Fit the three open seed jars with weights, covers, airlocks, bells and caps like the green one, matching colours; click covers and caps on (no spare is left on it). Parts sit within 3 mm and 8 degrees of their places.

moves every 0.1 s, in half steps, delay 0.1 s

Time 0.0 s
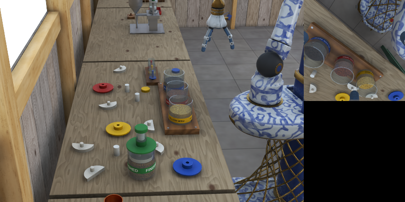C528 R575667709500600500523500403142t500418647i571541647m429541647e652595687

hold
R500494500
R500482500e500482500
R500466500e500464500
R500452500e500454500
R500446500e500456500
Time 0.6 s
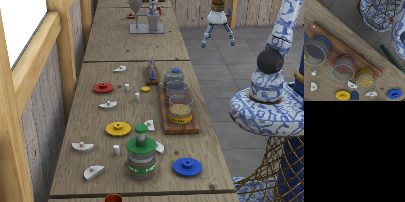C528 R575662709500600500523500403142t500418647i571541647m429541647e652591687

R500450500e500456500
R500456500e500458500
R500460500e500458500
R500464500e498458499
R500474500e497460501
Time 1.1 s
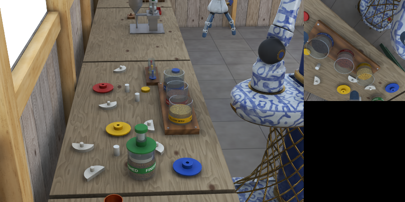C528 R575648709500600500523500403142t500418647i571541647m429541647e652577687

hold
hold
hold
hold
hold
R498494496t500503500i497499500m503498500
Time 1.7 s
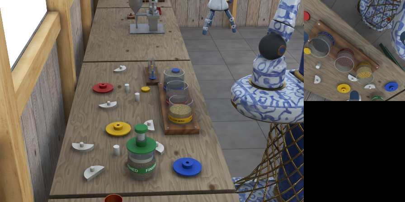C528 R575647709500600500523500403142t500418647i571541647m429541647e652575687

R494490491500502500500t500509500i493496500m507496500
R487494480500508500500t500512500i490494500m510494500
R480500468500512500500t500511500i491494500m509495500
R472508455500518500500t500508500i491495500m509495500
R465518444500522500500t500506500i491495500m509495500
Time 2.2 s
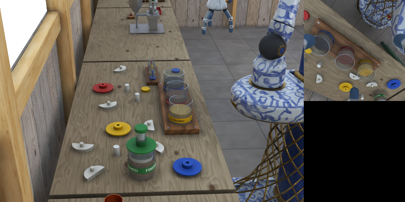C528 R573646705500600500518500402124t500430647i561535647m439535647e650573685

R458526434500524500500t500505500i491495500m509495500
R453532426499526502500t500505500i491495500m509495500
R453538423499528502500t500506500i491495500m509495500
R454540421499528502500t500507500i491494500m509494500
R451542422499528502500t500508500i490494500m510494500
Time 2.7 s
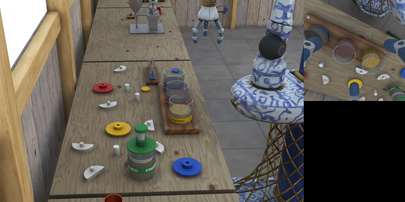C528 R560655685501600500492500400096t500440647i547527647m453527647e635568675

R451544422499528502500t500508500i490494500m510494500
R453544423499528502500t500508500i490494500m510494500
R453544423499528502500t500508500i489494500m511494500
R453544423499528502500t500509500i489494500m511494500
R453546423499528502500t500512500i489494500m511494500
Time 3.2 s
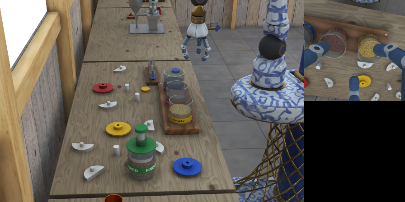C528 R548665667501600501469501405069t500451647i534520647m466520647e620567663

R453546426499528502500t500512500i490494500m510494500
R453548423499528502500t500513499i495497499m505497499
R454548424499528502500t500513499i496498499m504498499
R454548424498528503500t500503499i496498498m504498498
R453548426498526503500t500507497i487492495m513492495e448534434
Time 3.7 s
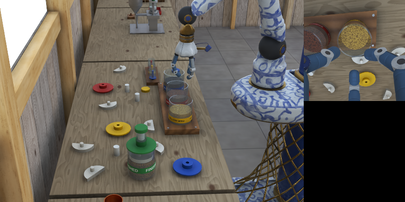C528 R535678646501600501445501417039t500469646i522513646m478513647e603572647

R453550426499526502500t500503500i499500500m501500500
R453552426499528502500t500503501
R455552427499526502500t500501502
R455552427499526502500t500501500i500500501m500500501
R455554427499526502500t500508496i489493495m511493495
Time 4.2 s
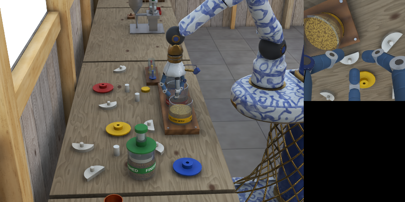C528 R523692627501600501426501433031t500474646i519512646m481512646e589583630

R456554428498526503500t500502500i501500501m499500501
R457554431498526503500
R459554435499524502500i507504503m493504503
R464552442499520502500
R472546455498516503500
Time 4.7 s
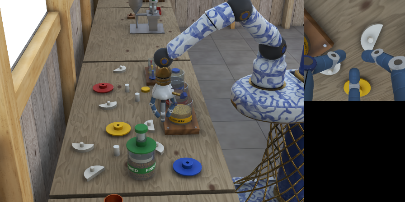C528 R510708607501600501411501455030t500476646i520511647m480511647e576603615

R477540466498512503500
R486530478497508501500
R491522489
R496512495
hold
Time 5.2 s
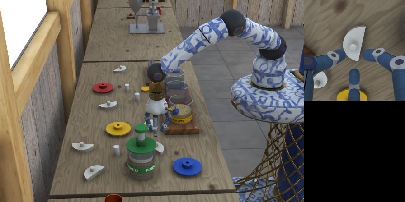C528 R506717600501600500407501463031t500476647i521512647m479512647e573611612

hold
hold
hold
R499512504502502501500e501510491
R500528507e497518491
R500546507500502500500e490524493
